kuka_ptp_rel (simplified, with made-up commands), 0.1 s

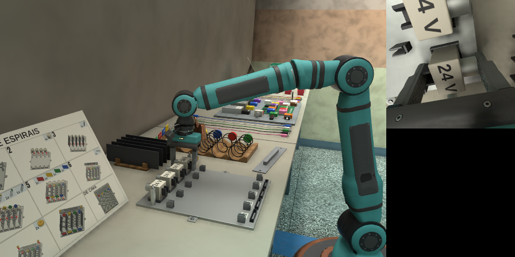R joints -7 8 98 0 73 109, 727 86 884, 0 0 -100, 98 -21 0, 68. Base. Camera 543 1214 1348, 13 -95 -27, -99 -14 2

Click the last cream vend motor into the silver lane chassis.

GRIP(57.6)
